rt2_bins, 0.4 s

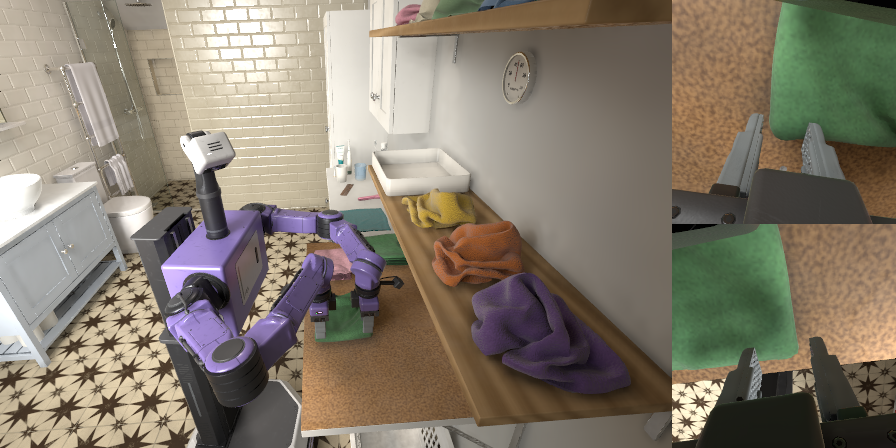R 356 -116 920, -2 6 -100, 15 -99 -6, 44. L 488 -91 921, -1 7 -100, -15 99 7, 36. Base. Camera 493 -839 1647, -10 88 -47, 100 9 -3

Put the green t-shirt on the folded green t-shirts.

0 128 128 105 129 127 128 159 129 128 104 129 128 128 158 128 128 128
